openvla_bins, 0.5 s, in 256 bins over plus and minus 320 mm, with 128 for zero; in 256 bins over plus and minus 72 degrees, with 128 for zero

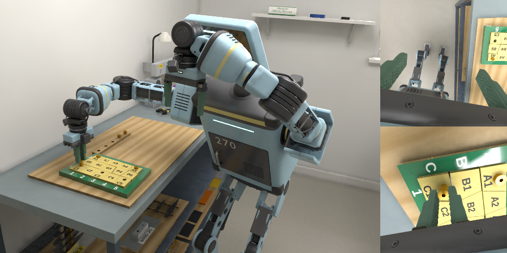R -434 127 1237, -5 93 37, 46 -30 83, 17. L -19 -58 921, -6 93 36, -80 -26 54, 110. Base. Camera 1513, 6 -93 -37

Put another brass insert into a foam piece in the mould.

128 134 130 128 128 128 28 128 128 128 128 128 128 255 128 128 128
